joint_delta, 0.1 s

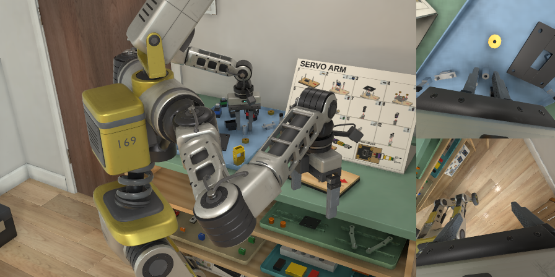R joints 98 110 -75 134 -76 109 -154, 220 -409 249, 0 0 -100, 0 -100 0, 110. L joints 80 56 -99 88 -95 73 -83, 471 328 37, 0 0 -100, -90 43 0, 31. Torso joints 414. Base. Camera -344 -1146 876, 37 81 -46, 90 -44 -6

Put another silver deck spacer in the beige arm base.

L494497499496497492500500
